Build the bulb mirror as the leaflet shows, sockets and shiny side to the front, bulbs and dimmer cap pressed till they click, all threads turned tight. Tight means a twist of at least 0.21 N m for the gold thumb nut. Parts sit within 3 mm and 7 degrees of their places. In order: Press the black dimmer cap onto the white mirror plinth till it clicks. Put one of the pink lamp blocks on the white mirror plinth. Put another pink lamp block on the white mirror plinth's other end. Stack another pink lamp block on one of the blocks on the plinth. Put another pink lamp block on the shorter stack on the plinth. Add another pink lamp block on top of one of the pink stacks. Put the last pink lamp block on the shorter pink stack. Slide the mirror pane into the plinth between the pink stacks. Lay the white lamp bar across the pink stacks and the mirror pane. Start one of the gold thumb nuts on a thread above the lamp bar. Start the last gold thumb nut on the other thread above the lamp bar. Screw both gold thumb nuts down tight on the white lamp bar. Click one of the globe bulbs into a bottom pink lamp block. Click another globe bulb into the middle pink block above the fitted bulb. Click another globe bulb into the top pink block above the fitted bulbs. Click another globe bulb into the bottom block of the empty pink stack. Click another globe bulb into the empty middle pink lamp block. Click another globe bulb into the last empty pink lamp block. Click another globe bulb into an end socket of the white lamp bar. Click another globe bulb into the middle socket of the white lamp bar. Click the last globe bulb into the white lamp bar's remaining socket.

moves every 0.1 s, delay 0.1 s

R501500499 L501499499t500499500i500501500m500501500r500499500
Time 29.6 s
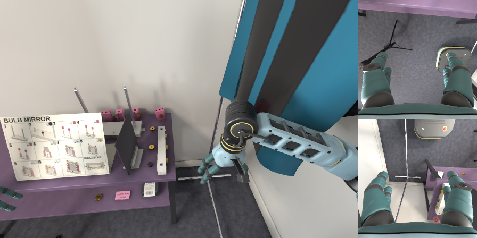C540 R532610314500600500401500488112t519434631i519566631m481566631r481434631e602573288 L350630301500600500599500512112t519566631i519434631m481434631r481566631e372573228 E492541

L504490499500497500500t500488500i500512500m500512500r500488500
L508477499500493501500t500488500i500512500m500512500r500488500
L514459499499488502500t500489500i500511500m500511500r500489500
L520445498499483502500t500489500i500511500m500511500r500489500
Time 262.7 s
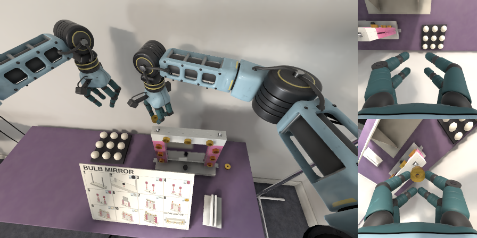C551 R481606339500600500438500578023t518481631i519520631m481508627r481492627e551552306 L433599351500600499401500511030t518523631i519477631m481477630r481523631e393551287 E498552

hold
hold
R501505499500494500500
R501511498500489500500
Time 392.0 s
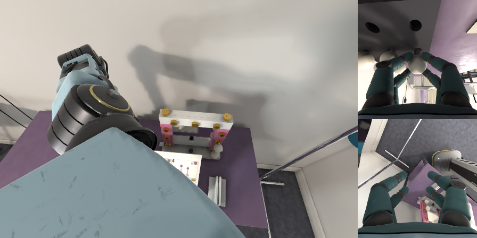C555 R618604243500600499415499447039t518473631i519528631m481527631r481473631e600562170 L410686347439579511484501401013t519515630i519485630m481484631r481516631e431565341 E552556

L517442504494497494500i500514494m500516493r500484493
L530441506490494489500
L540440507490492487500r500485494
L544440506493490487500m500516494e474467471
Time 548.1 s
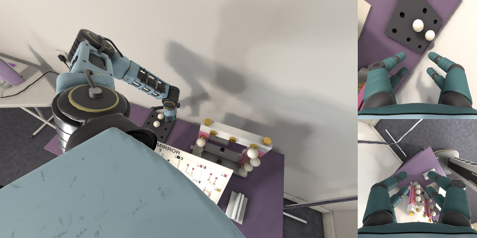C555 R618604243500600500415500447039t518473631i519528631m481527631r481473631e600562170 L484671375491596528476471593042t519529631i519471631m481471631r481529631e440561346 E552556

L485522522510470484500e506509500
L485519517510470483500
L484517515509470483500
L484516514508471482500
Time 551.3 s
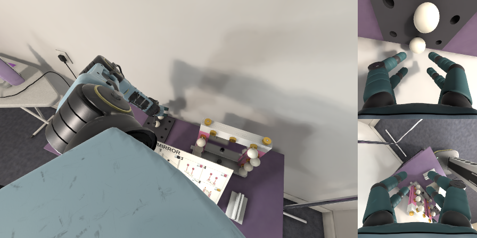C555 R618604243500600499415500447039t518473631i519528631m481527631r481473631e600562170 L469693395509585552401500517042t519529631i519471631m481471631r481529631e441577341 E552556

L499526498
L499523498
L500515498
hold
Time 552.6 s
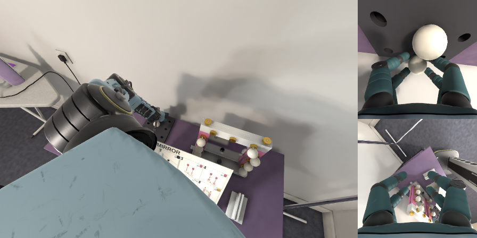C555 R618604243500600499415500447039t518473631i519528631m481527631r481473631e600562170 L469704394508585552401500517025t519519631i519478631m481478631r481522631e448588337 E552556

Lt500494500i500504500m500505500r500495500
Lt500499500i500504500m500501500r500495500
L500499499500500499500i500504500r500495500
Lt500496498i500502499m500505498r500497499
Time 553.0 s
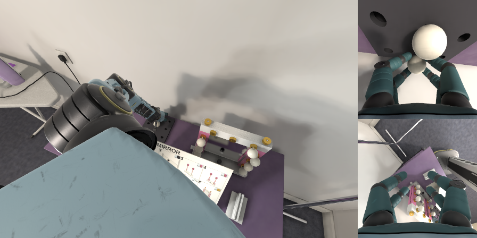C555 R618604243500600499415500447039t518473631i519528631m481527631r481473631e600562170 L469704394508585552401499517017t519515632i519482631m481481632r481517631e448588337 E552556

Lt500491497i500508497m500512496r500492497
Lt500488496i500514495m500517494r500486494
Lt500488495i500515494m500518493r500484493
hold
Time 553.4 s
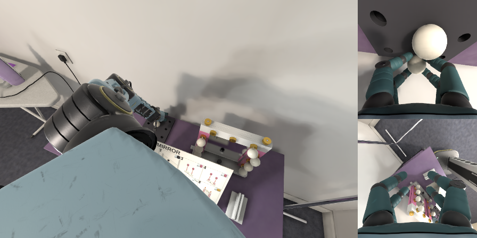C555 R618604243500600499415500447039t518473631i519528631m481527631r481473631e600562170 L469704394509585552401500517013t519512631i519484631m481483631r481515631e447588337 E552556

Lt499490496r500486494
Li500514494
hold
hold
L499485500
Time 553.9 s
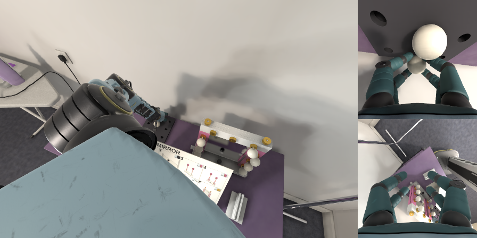C555 R618604243500600499415500447039t518473631i519528631m481527631r481473631e600562170 L469704394509585552401500517011t520512630i519484630m481483631r481514630e447588337 E552556

L500470500500501501500
L502456498500505504500
L506453496498511507500
L510461493497518512500
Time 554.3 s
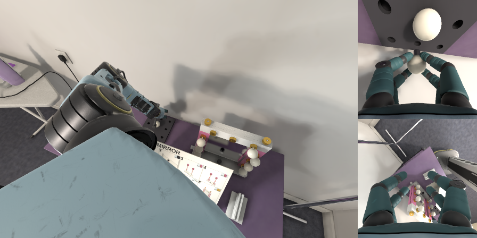C555 R618604243500600499415499447039t518473631i519528631m481527631r481473631e600562170 L470694394508585552402498520011t520512630i519484630m481483631r481514630e443580340 E552556

L514473491495524516500
L516482490495529518500e505480509
L517484491495531518500
L517484492495531518500
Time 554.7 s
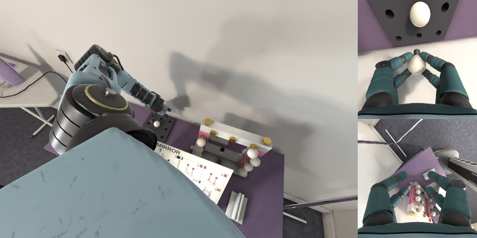C555 R618604243500600499415500447039t518473631i519528631m481527631r481473631e600562170 L474685392507589546414482547011t520512630i519484630m481483631r481514630e440570344 E552556

L516484491494531517500
L517484489493531517500
L517483488493532516500
L518480484493532515500
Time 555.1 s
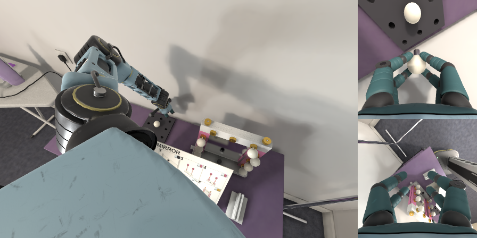C555 R618604243500600499415500447039t518473631i519528631m481527631r481473631e600562170 L480679388503593538442471576011t520512630i519484630m481483631r481514630e442565346 E552556

L519476480493532515500
L520470473493532514500
L520465467493533514500
L521459460492533513500
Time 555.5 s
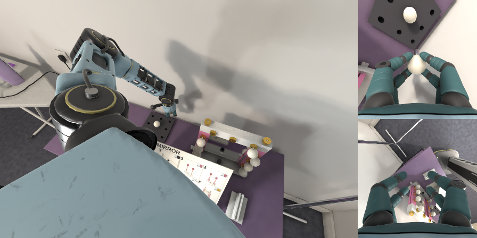C555 R618604243500600499415499447039t518473631i519528631m481527631r481473631e600562170 L487671381499596530480471594011t520512630i519484630m481483631r481514630e441560347 E552556

L522454455492533513500
L523451450492532512500
L523449448491531512500
L523448447491531511500
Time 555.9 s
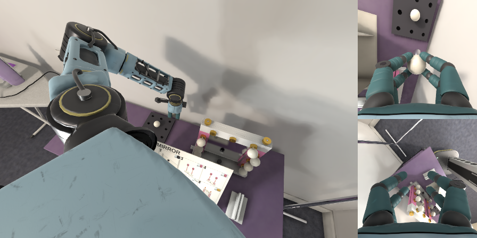C555 R618604243500600499415499447039t518473631i519528631m481527631r481473631e600562170 L494655365495597522521480596011t520512630i519484630m481483631r481514630e437556346 E552556

L523448447491531511500
L524450446491531510500e516492508
L527452446492531509500e526492511
L532458445496532509500e542490516
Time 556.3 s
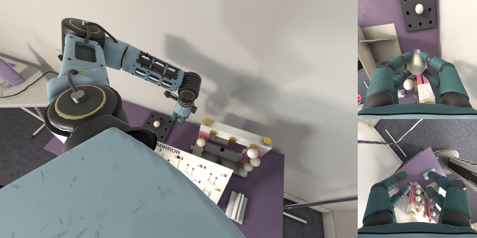C555 R618604243500600499415500447039t518473631i519528631m481527631r481473631e600562170 L502638346489598515556494582011t520512630i519484630m481483631r481514630e437553346 E552556

L539466444501533508500
L546477444508532508500
L552488446513531508500
L554498449517529507500
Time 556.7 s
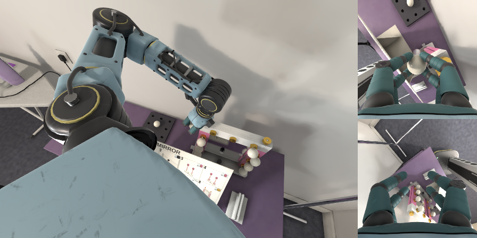C555 R618604243500600499415500447039t518473631i519528631m481527631r481473631e601562170 L516626328486596523584499555011t520512630i519484630m481483631r481514630e456550351 E552556

L553505454519529507500
L549509460520529505500
L542511467519529505500
L534513476518530504500e560503464
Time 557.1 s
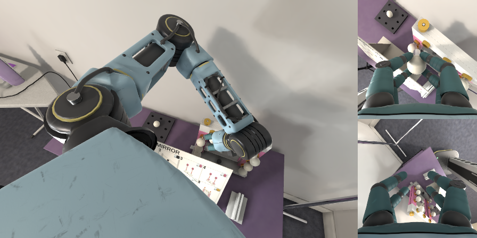C555 R617604243500600499415499447039t518473631i519528631m481527631r481473631e600561170 L533628313490587549598499522011t520512630i519484630m481483631r481514630e492552346 E552556

L527514485517531503500e545502467
L522515492517532503500
L518516497517531503500
L514520500518527503500
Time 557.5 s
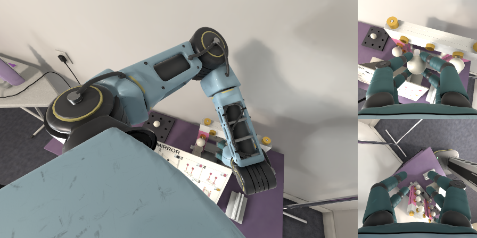C555 R617604243500600500415500447039t518473631i519528631m481527631r481473631e600562170 L544632308508574567599503485011t520512630i519484630m481483631r481514630e511554333 E552556

L511523501519523502500
L507526501518515499500
L503524501515508497500
L500517501509503497500
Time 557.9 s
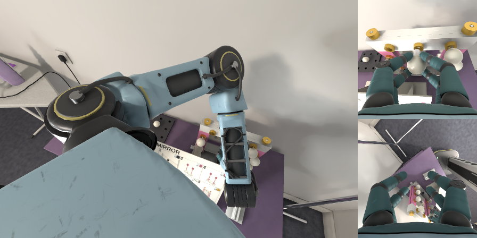C555 R617604243500600500415500447039t518473631i519528631m481527631r481473631e600562170 L548640308525558578592510463011t520512630i519484630m481483631r481514630e519558324 E552556

hold
L498502501501501499500
hold
hold
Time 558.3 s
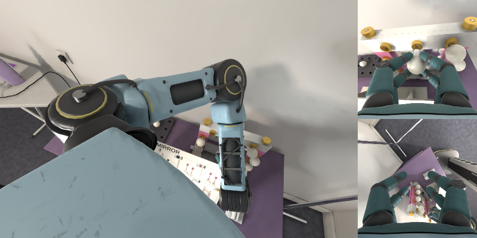C555 R617604244500600500415500447039t518473631i519528631m481527631r481473631e600562170 L548643309528553580592511462011t520512630i519484630m481483631r481514630e521562319 E552556

hold
hold
L498500500
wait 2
L500502506
L502504510
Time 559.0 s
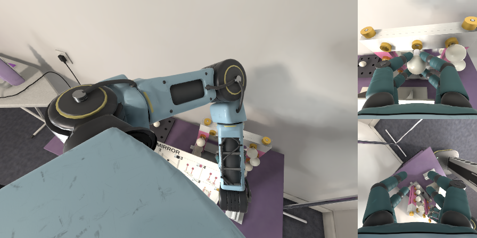C555 R617604243500600500415500447039t518473631i519528631m481527631r481473631e600562170 L548643309528553580592510461011t520512630i519484630m481483631r481514630e521562319 E552556

L504504513
L503502511500501500500
L502500507
hold
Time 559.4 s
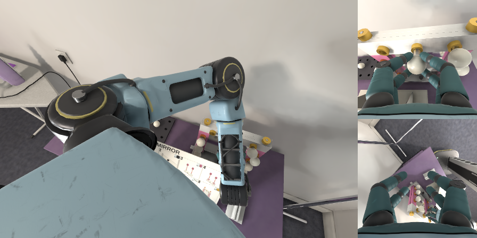C555 R617604243500600500415500447039t518473631i519528631m481527631r481473631e600562170 L550645313528553580591511461011t520512630i519484630m481483631r481514630e520562321 E552556

hold
hold
hold
hold
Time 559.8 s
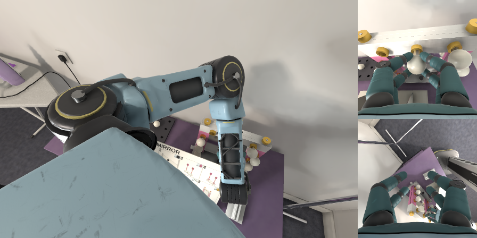C555 R617604243500600500415499447039t518473631i519528631m481527631r481473631e600562170 L550644313528553580591511461011t520512630i519484630m481483631r481514630e520561321 E552556

hold
L498500500
L497500501
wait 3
L499500504t499484492i500523489m500525488r500477488
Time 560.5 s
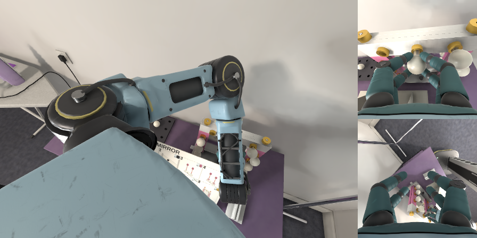C555 R617604243500600500415499447039t518473631i519528631m481527631r481473631e600562170 L550645313529553580591511460011t520512630i519484630m481483631r481514630e520561321 E552556

L500500507t499477487i500532481m500535479r500468480
L501501510i500533480r500467479
L501501510m500535479
L501502510
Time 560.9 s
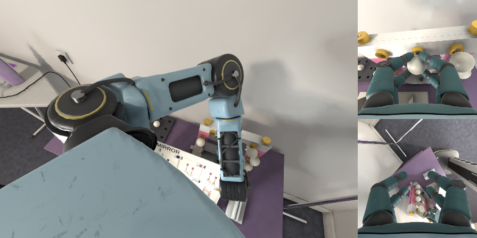C555 R617604244500600500415500447039t518473631i519528631m481527631r481473631e600562171 L550645315529553580591510460008t520510629i519486629m481485630r481514630e520561322 E552556

L502502513
L503503515
L504504516
L503504517
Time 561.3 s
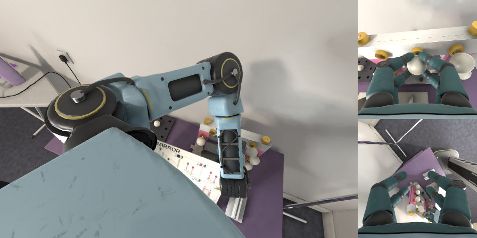C555 R618604245500600500415500447039t518473631i519528631m481527631r481473631e601562173 L551645318529553580591510460007t520509629i519486629m481485630r481514630e520561325 E552556

hold
hold
hold
L502503511
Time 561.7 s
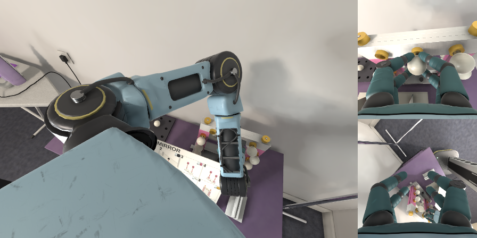C555 R618604245500600500415500447039t518473631i519528631m481527631r481473631e601562174 L552645318529553580591510460006t520509629i519487629m481485630r481514630e520560326 E552556

L500502507
L498501503
L497500500
L497500499
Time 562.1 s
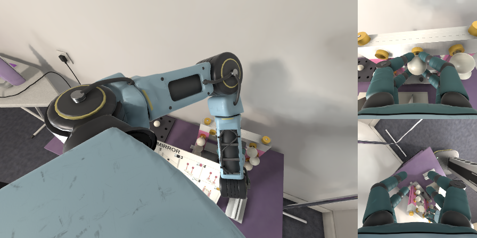C555 R617604245500600500415500447039t518473631i519528631m481527631r481473631e600562172 L551645316529553580591510460006t520509629i519487629m481485630r481514630e519561324 E552556

hold
hold
L497501501t499480489i500530482m500533480r500468480
Lt499488494i500521489m500524488r500477488
